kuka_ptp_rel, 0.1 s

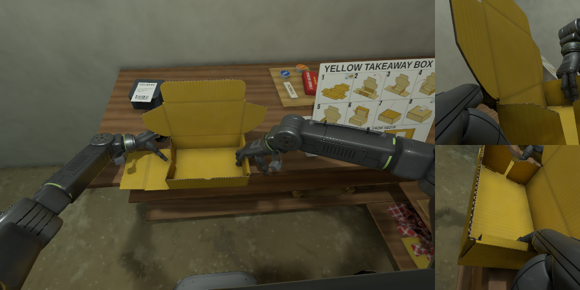R joints 60 51 -85 107 67 -50 2, 449 -145 850, -12 -12 -99, 56 81 -17, 81, tips 12 -11 103, 20 89 104, 4 87 105, -8 34 55, -18 33 50. L joints 38 31 -49 54 140 -61 -75, 545 115 859, -12 -76 -64, -56 58 -58, 81, tips 17 8 104, 20 -91 104, 5 -90 106, -8 -33 56, -17 -32 51. Torso joints 758. Base. Head -5 53. Camera 119 -8 1420, 60 -5 -80, -8 -100 0

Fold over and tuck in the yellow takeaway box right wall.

R: PTP_REL {A1 -0.71, A2 0.38, A3 0.42, A4 -0.38, A5 1.44, A6 1.70, A7 -1.34}
R: SET_middle({middle_x 0.4, middle_y 1.0, middle_z 0.9})
L: GRIP(80.5)
L: SET_thumb({thumb_x 0.7, thumb_y -1.2, thumb_z 0.9})
L: SET_index({index_x 1.4, index_y 1.0, index_z 0.0})
